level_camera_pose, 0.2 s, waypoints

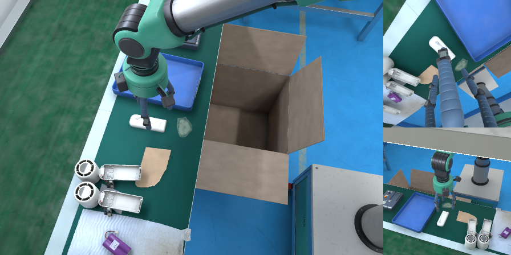R -79 726 426, 2 100 -1, 17 1 99, 84. Camera 825, 4 89 46, 100 -4 0
R480682356502600499517501599084

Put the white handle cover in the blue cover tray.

R477692360500600500517500599084
